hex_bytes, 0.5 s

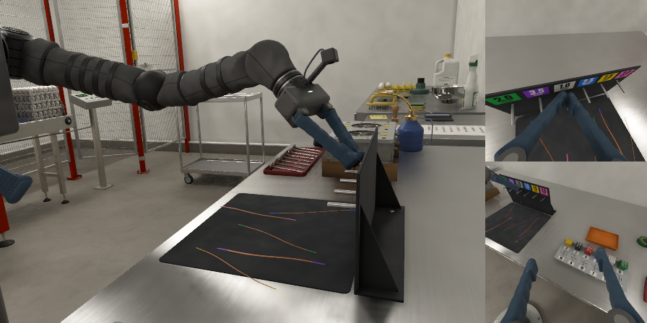R -245 107 336, 76 65 2, 17 -17 -97, 124. L 179 166 636, 52 67 -53, -71 0 -70, 0. Camera 299, -1 25 97, 100 5 0

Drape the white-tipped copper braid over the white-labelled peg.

800800800800800800000800800800800800800FFF
